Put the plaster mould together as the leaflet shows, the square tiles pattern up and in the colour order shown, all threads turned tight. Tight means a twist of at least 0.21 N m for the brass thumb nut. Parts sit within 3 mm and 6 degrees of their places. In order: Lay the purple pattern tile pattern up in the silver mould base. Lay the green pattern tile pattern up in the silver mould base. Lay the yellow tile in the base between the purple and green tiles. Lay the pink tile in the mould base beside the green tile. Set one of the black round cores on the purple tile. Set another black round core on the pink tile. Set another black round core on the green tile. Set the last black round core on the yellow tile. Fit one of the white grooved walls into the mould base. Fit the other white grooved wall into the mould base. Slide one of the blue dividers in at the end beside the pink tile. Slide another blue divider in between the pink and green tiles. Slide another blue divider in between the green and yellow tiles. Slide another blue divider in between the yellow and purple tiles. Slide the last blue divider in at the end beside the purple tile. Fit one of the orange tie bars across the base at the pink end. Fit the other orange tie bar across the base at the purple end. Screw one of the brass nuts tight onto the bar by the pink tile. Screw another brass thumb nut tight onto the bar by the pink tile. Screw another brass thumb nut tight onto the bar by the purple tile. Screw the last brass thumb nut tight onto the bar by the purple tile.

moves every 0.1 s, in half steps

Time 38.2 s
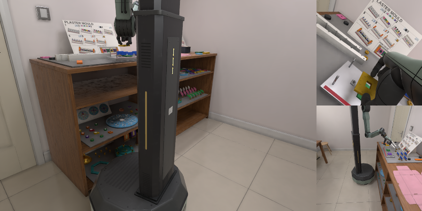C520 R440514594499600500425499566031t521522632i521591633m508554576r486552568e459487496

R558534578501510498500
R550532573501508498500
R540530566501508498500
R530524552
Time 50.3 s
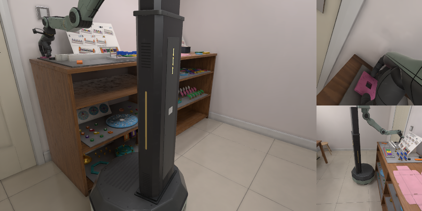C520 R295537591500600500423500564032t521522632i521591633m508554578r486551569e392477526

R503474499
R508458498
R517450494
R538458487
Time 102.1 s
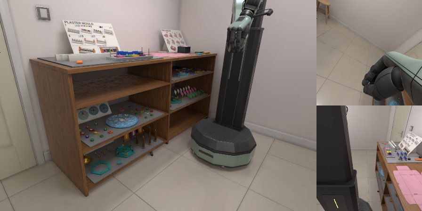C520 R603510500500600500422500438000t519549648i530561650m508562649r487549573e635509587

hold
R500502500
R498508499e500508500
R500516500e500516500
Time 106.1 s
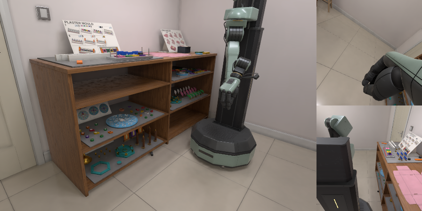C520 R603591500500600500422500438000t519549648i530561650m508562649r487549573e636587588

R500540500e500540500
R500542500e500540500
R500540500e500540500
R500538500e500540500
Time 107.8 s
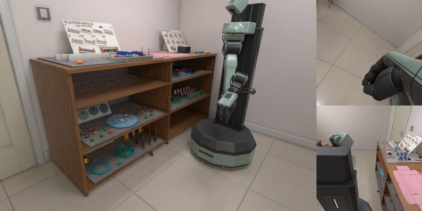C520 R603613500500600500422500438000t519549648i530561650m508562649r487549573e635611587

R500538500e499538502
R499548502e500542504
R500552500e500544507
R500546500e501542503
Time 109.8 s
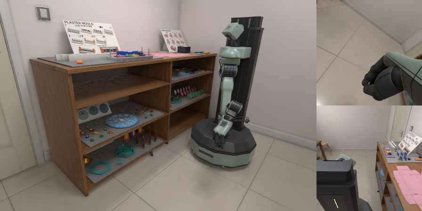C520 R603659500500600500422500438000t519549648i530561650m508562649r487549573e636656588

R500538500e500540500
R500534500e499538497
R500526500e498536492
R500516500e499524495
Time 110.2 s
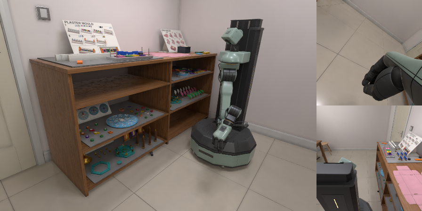C520 R603666500500600500422500438000t519549648i530561650m508562649r487549573e636664587

hold
hold
hold
hold
hold
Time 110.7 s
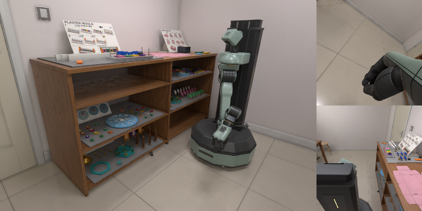C520 R603667500500600500422500438000t519549648i530561650m508562649r487549573e635665587

Ri500499500
Rt500494502i501510503m499498498r500500501
Rt500475505i501526505m498486480r500500502
Rt498458503i496545502m498485460r500499504
Rt501456499i489550495m500495450r500499505
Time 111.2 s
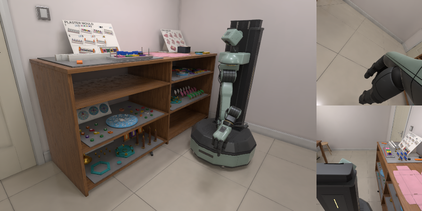C520 R603667500500600500422500438036t518517653i529599654m506547616r487549576e635665587

Rt502468497i490535494m501502467r500499505
Rt501477496i493517496m502503487r500500503
Rt500487497i498505499m501502496
Ri499501500m500502496
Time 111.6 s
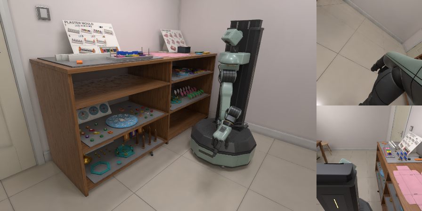C520 R603667500500600500422500438081t520488648i520624649m508551592r487548580e635665587

R496502502t499504500i499498500m500502497
R485508514503500502500t500509501i499495501
R473518526505502503500t500511501i500493501
R459528538508502507500t500510500i500494499
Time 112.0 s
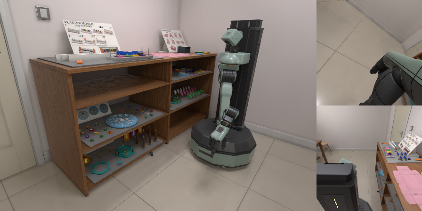C520 R599670505498600503421500439066t520498649i520613652m508552590r487548580e635666589

R446536547509502508500t500510500i500495499
R438540554511502509500t500511500
R434544561511502509500t500511500i500495499
R432546560511504509500t500511500i500493500
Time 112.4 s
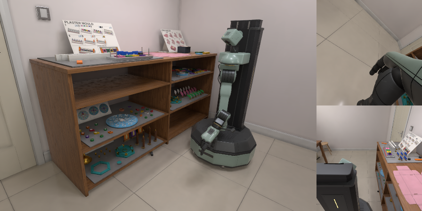C520 R585679518493599511420501440049t520512649i520607650m508553590r487548580e634669599

R432546560513504510500t500510500i500491500
R432546560512502512500t500509500i500490500
R433546563512502512500t500509500i500489500
R431544562513504510500t500508500i500489500
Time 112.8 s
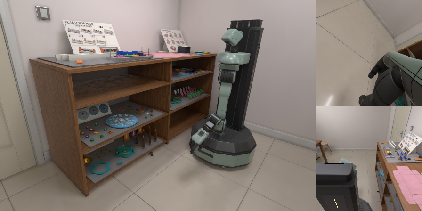C520 R569689532486597520419501442030t520524649i520594650m508553590r487548580e635670608

R432544560513504510500t500508500i500490500
R432546560512502512500t500502500i500494500
R432546560512502512500t500503500i500494500
R432546560513502510500t500501499i500497499
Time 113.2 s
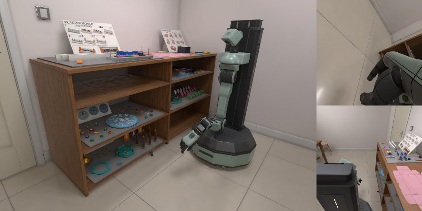C520 R554699546481593530418501443021t520529649i520585650m508552590r487548580e636671614

R431544562513502510500t500506499i500493499m500500498r500500498
R431544562512504512500t500499500i500499500m499500500r499500500
R432546560512504512500t500503500i500496500m500500499r500500499
R430546559513502510500t500499500i500500501m500500501r500500501
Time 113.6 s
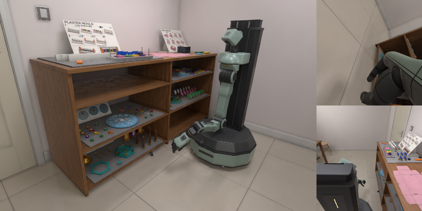C520 R538709560476589539416501446016t520531648i520581650m508552589r486548579e637671616

R430544559513502510500t500503499i500496499
R432544560512502512500t500499500i500501500
R432546560512502512500
R430546559513502510500
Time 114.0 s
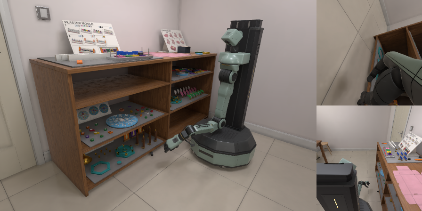C520 R523719574471583548415501447016t520531648i520581650m508552589r486548580e634671615

R430546559513502510500
R429544561513502510500
R430544559513502510500
R430544559511502509500
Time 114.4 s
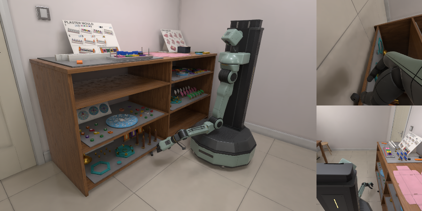C520 R508729588468576556414501449017t520531648i520582650m508552589r486548580e627670613

R431544557511502509500
R438540549511502509500
R448534541509500508500
R460524532508500507500
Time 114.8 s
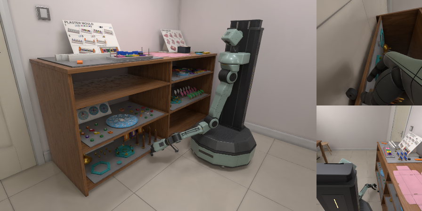C520 R495737599465570563413501451017t520531648i520582650m508552589r486548580e617668611

R472516523
R485506510
hold
hold
hold
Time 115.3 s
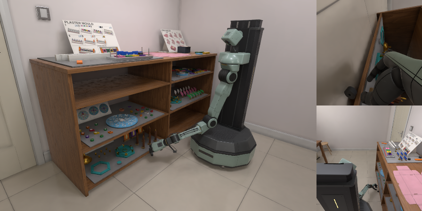C520 R493739601464569563413500451017t520531648i520582650m508552589r486548580e614667611

R498502499502500501500
R499508502
R499516506
R497526510502500501500
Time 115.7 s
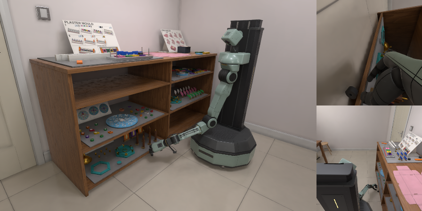C520 R492741602464568564413500451017t520531648i520582650m508552589r486548580e613667610

R496530511503502502500
R496534514503502502500
R495534513503502502500
R493532517
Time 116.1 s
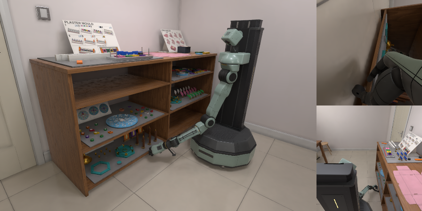C520 R491748605464566566412500452017t520531648i520582650m508552589r486548580e608665609

R492530518
R492526518
R494520515
R496514511
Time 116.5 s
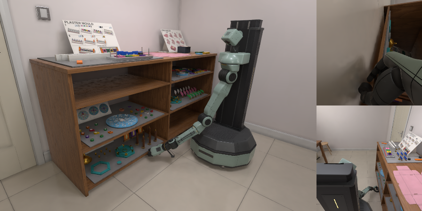C520 R489754609464565567412500452017t520531648i520582650m508552589r486548580e602662608

R496510507
R495504504
hold
hold
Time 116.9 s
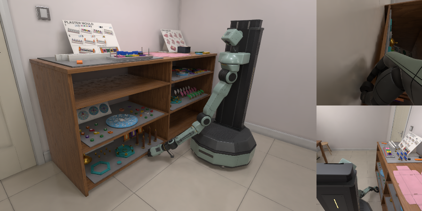C520 R489755610464565566412500452017t520531648i520582650m508552589r486548580e600661608

hold
R501500503t500502500i500497500
Rt500504500i500495500
R499500502i500495500
Rt500503500i501495500
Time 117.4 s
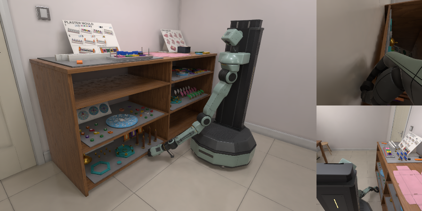C520 R489755610464565567412500452012t520534648i521577650m508552589r486548580e600662609

Rt500503500i501495500
Ri501495500
Rt500503500i500495500
Rt500498500i500495500
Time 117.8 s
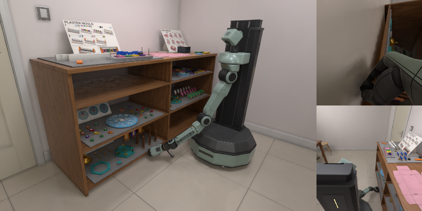C520 R489755610464565567412500452006t520536648i522571650m508552589r486548580e600662609

Ri500495500
Ri501494500
Rt500504500i501497499
Rt500510498i501492497m500500497r500500497
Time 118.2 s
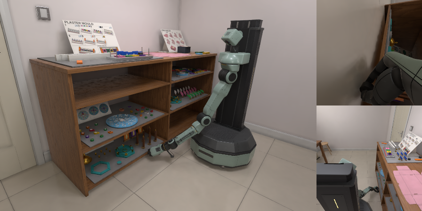C520 R489755610464565566412500452006t520534649i522566651m508552589r486548580e600662609

Rt501516496i502488494m500500496r500500496
Rt501515496i502487495m500500496
Rt502516496i502486495m500500496r500500497
Rm500500496r500500497
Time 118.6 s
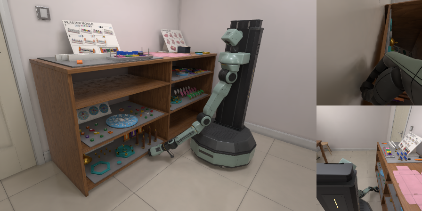C520 R489755610464565567412500452003t519537648i522566650m508553584r486549575e600662609

Rm500500496r500500497
R500500496m500500496r500501497
R502500492
R503498488m500500497r500501497
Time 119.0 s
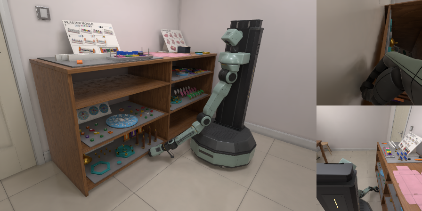C520 R489755609464565566412500452003t519537648i522566650m508553580r486549571e600661608

R501496482m500501497r500501497
R500492468
R502484453m500501498r500501498
R499464443
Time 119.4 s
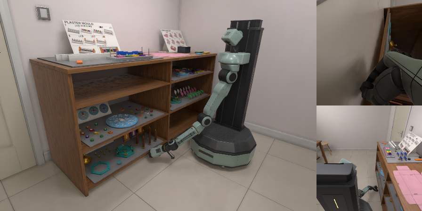C520 R489753603464565567412500452004t519537648i522566650m508554577r486551568e600661606

R492446439
R489430436
R492422430500498500500
R505424424498492499500
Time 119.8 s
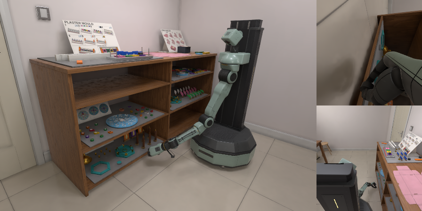C520 R488739588463566566413500452004t519537648i522566650m508554576r486551567e604662602

R521432422497486498500
R536438419493478496500
R549444413491470495500
R563450409491466492500
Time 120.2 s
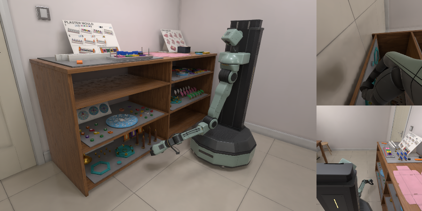C520 R495725569455570556422500438004t519537648i522566650m508554576r486551567e614666603

R568454408492462490500
R573456408492460490500
R576460408491458488500
R577462409492456486500
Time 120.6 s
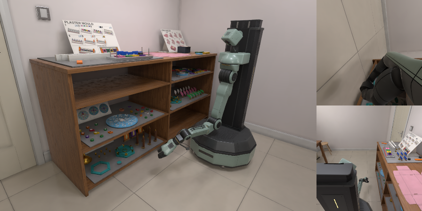C520 R511715547446576536444500417004t519537648i522566650m508554576r486551567e623668606

R577464409492456486500
R580466412493456484500t503515496r500501500
R584466417494456483500
R589466420494456483500
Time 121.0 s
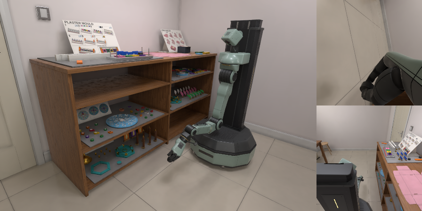C520 R529707527446583514475501403004t519537648i522566650m508554576r486552567e626669606

R593466425497454482500
R596466431500454481500
R600466436500454481500
R603468440501454482500
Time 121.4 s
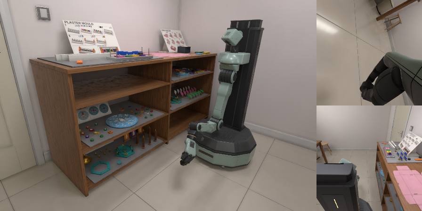C520 R551699510455589496511500401004t520537648i522566650m508554576r486552567e625668603

R604466443503454483500
R606466446504456481500
R609466448506456482500
R610468451507456483500
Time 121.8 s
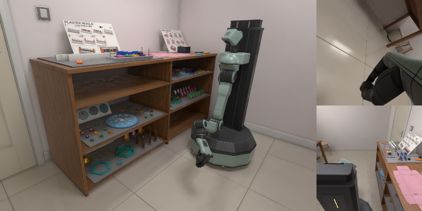C520 R576692497469594485544500410004t520537648i522566650m508554576r486552567e623666596

R609468453510456483500
R611468454512456484500
R614466456511456486500
R615468459513456487500
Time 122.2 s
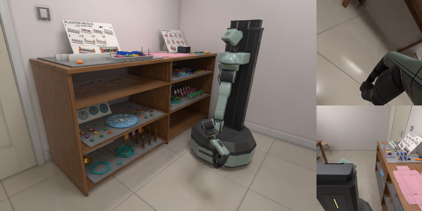C520 R601684487484597484572501431004t520537648i522566650m508554576r486552567e622662583

R614468460513456489500
R616468461513456489500
R617468462513458489500
R616468464514460492500
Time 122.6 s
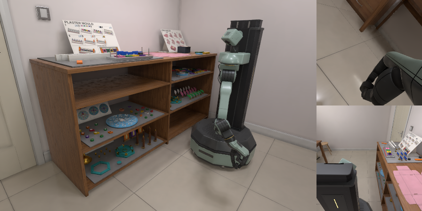C520 R628677479495599490591500459004t520537648i522566650m508554576r486552567e624654567

R614470468516460493500
R606472470515462495500
R595474473512466495500
R585476478511472497500
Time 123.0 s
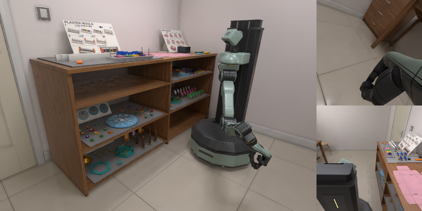C520 R652671472500600499599500487004t520537648i522566650m508554576r486552567e632643551

R571480482508476498500
R558484485505482499500t503516495i502487495
R546488490504486500500
R530492492504490500500
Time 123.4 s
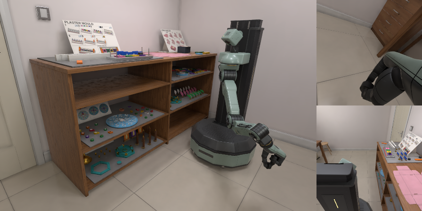C520 R665667469500600505600500503004t520538648i522567650m508554576r486552567e638635543

R512496495
hold
R500500500498500499500
hold
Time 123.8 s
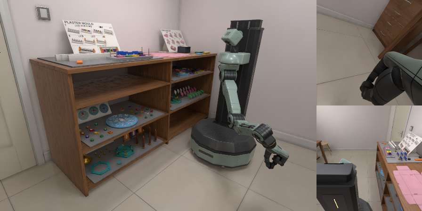C520 R667667469500600506600500505003t520538648i522567650m508554576r486552567e639633541

hold
R500498500
R500494500
R500486500e500488500
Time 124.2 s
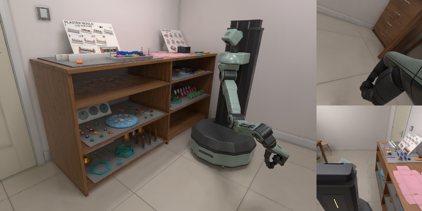C520 R667666469500600506600500505003t520538648i522567650m508554576r486552567e639633541

R500480500e500478500
R500474500e500472500
R499470502e500468500
R500464500e500462500
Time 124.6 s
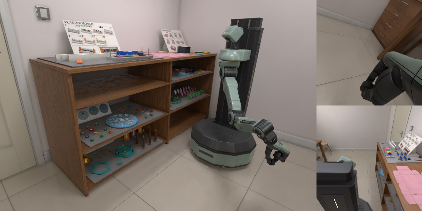C520 R667660469500600506600500505003t520538648i522567650m508554576r486552567e639628541

R500458500e500458500
R500452500e501456498
R500446500e499456497
R500452500e501458498
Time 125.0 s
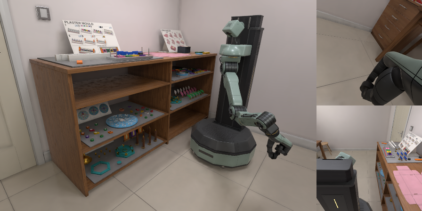C520 R667649469500600505600500505003t520538648i522567650m508554576r486552567e639618541

R500458500e500460500
R500460500e500460500
R500460500e500460500
R500462500e500460500
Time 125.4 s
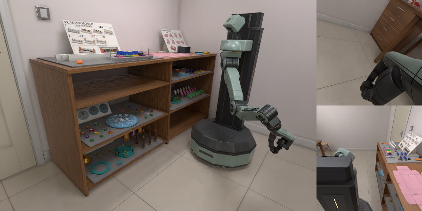C520 R667640469500600506600500505003t520538648i522567650m508554576r486552567e639609541

R500462500e500460500
R500458500e500460500
R500460500e500460500
R500462500e500460500
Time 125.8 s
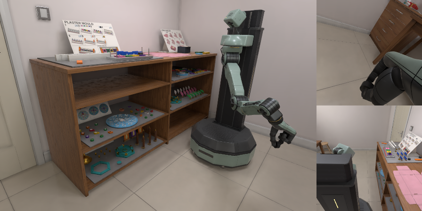C520 R667631469500600506600500505003t520538648i522567650m508554576r486552567e639600541

R500460500e500460500
R500458500e500460500
R500460500e500460500
R500462500e500460500
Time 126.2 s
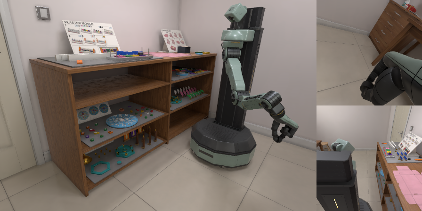C520 R667622469500600506600500505003t520538648i522567650m508554576r486552567e639591541

R500458500e500460500
R499458502e500460500
R500460500e500460500
R500462500e500460500
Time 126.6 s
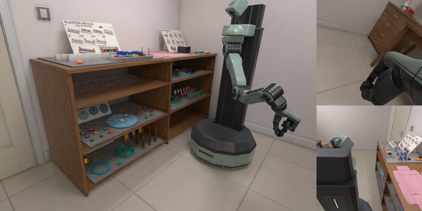C520 R667613469500600506600500505003t520538648i522567650m508554576r486552567e639582541

R500462500e500460500
R500458500e500460500
R500458500e500460500
R500460500e500460500
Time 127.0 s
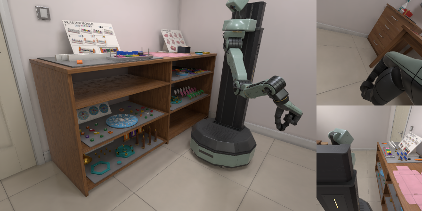C520 R667604469500600506600500505003t520538648i522567650m508554576r486552567e639573541

R500462500e500460500
R500460500e500460500
R500460500e500460500
R500460500e500460500
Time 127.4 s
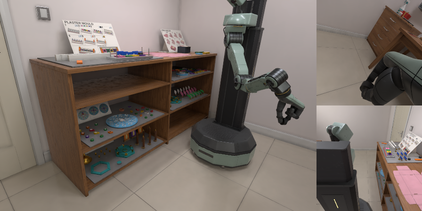C520 R667596469500600506600500505003t520538648i522567650m508554576r486552567e639564541

R499460502e500460500
R499460502e500460500
R500458500e500458500
R500456500e500458500
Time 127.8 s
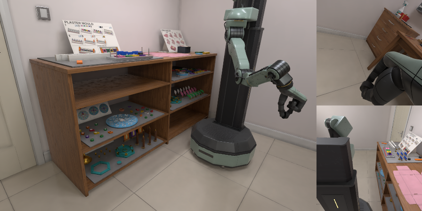C520 R667586469500600506600500505003t520538648i522567650m508554576r486552567e639555541

R500458500e500458500
R500458500e500458500
R500458500e500458500
R500458500e500458500
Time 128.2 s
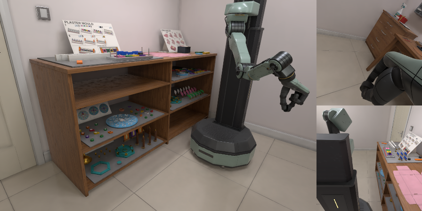C520 R667577469500600506600500505003t520538648i522567650m508554576r486552567e639546541

R500460500e500458500
R500462500e500460500
R500468500e501462503
R500474500e501468503
